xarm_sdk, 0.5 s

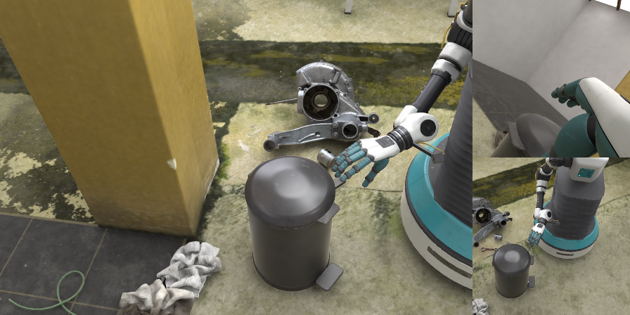R 434 -248 432, 68 -20 -71, 68 -19 71, 96, tips 15 -12 123, 21 106 124, 4 106 125, -13 107 122, -28 104 102. Camera 1152 204 1441, -41 -54 -74, -73 68 -9
arm.set_servo_cartesian([434.1, -247.9, 432.2, 135.0, 0.4, 74.2])
arm.set_gripper_position(850)
arm.move_thumb(15.0, -12.0, 123.1)
arm.move_index(21.1, 105.7, 124.2)
arm.move_middle(4.0, 106.3, 125.3)
arm.move_ring(-12.5, 106.7, 121.6)
arm.move_little(-28.1, 104.4, 102.2)

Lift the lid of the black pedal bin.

arm.set_servo_cartesian([438.1, -248.1, 401.8, 134.0, 0.0, 74.2])
